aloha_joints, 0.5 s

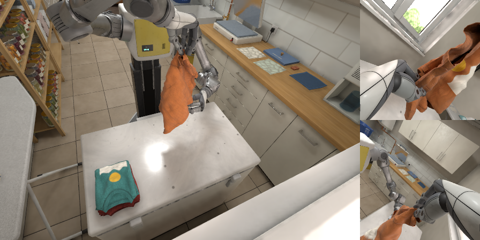R joints 102 50 -55 70 142 -87 -46, 629 -62 560, -7 25 -97, -25 93 26, 0, tips 17 39 135, 25 54 136, 7 54 137, -11 51 131. L joints 22 27 -28 121 54 -39 72, 589 -8 243, -12 -98 -16, -99 12 -1, 0, tips 17 -42 135, 27 -54 136, 6 -51 136, -11 -51 132. Torso joints 785. Base. Camera 1123 -327 829, -58 33 -74, 41 91 9
[0.380, 0.475, -0.483, 2.115, 0.949, -0.678, 1.264, 0.00, 0.017, -0.042, 0.135, 0.027, -0.054, 0.136, 0.006, -0.051, 0.136, -0.011, -0.051, 0.132, 1.778, 0.864, -0.952, 1.215, 2.478, -1.521, -0.811, 0.00, 0.017, 0.039, 0.135, 0.025, 0.054, 0.136, 0.007, 0.054, 0.137, -0.011, 0.051, 0.131, 0.785, 0.000, 0.000, 0.000]

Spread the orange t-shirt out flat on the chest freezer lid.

[0.464, 0.606, -0.458, 2.173, 0.897, -0.847, 1.309, 0.00, 0.023, -0.087, 0.108, 0.017, -0.027, 0.121, 0.005, -0.037, 0.127, -0.011, -0.051, 0.132, 1.763, 1.022, -1.029, 1.411, 2.416, -1.298, -0.637, 0.00, 0.024, 0.086, 0.108, 0.018, 0.028, 0.121, 0.005, 0.037, 0.127, -0.011, 0.051, 0.131, 0.786, 0.000, 0.000, 0.000]
